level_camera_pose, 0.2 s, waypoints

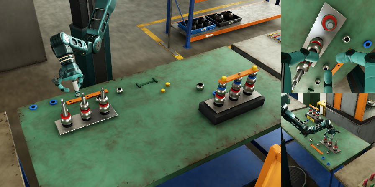R -310 827 1068, 1 100 1, -50 0 87, 39, tips 0 -29 137, 23 13 136, -23 13 136. Base. Camera 1806, 0 62 79, 100 0 0
R422707517501600501450500587039t500500500i500500500m500500500 B500500500

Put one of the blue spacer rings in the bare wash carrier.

R404717527500600501462500592045t500498500i504502501m496502501
